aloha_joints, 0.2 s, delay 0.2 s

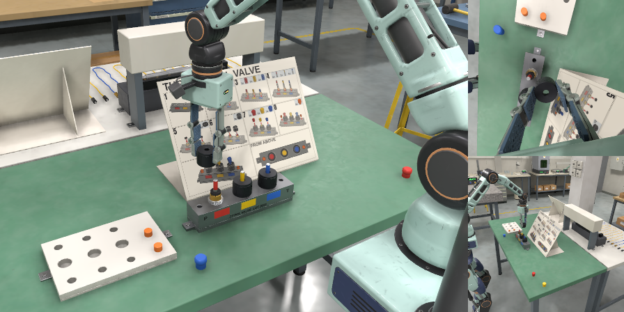R joints -6 38 10 91 -7 51 -99, 557 126 164, 1 1 -100, 89 46 1, 44. Torso joints 444. Base. Camera -275 571 695, 73 -46 -50, -52 -86 2
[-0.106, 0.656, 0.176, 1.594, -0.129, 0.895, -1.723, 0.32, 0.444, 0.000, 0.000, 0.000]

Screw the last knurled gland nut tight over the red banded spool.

[-0.112, 0.657, 0.173, 1.590, -0.133, 0.900, -1.718, 0.25, 0.444, -0.009, -0.013, -0.002]
